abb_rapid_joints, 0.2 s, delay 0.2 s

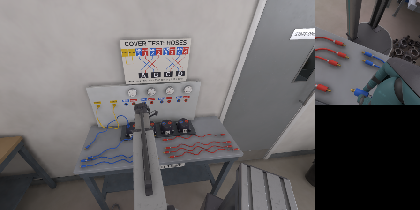R joints 56 89 109 -8 -98 -163, 329 -508 961, 0 -53 -85, -34 80 -50, 0, tips 18 39 121, 16 60 122, 6 34 82, -8 31 76, -16 28 70. Torso joints 699. Base. Head -64 35. Camera -9 90 1696, 35 -74 -58, -90 -43 0
MoveAbsJ [55.6,88.5,109.1,-8.2,-97.9,-162.5], vmax, fine, tool0;
g_MoveTo 0.0;
Set_thumb [18.2,39.4,121.4];
Set_index [16.0,60.5,121.9];
Set_middle [6.2,34.2,81.9];
Set_ring [-8.3,31.2,76.5];
Set_little [-16.5,27.6,70.5];
Set_torso [698.8];
Set_base [0.0,0.0,0.0];
Set_head [-64.3,35.2];

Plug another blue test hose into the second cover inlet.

MoveAbsJ [60.2,91.6,92.9,5.2,-90.0,-158.5], vmax, fine, tool0;
Set_thumb [20.1,69.4,103.8];
Set_index [22.1,28.4,108.1];
Set_middle [6.2,34.1,81.7];
Set_ring [-8.5,30.7,74.2];
Set_little [-14.7,28.6,72.1];
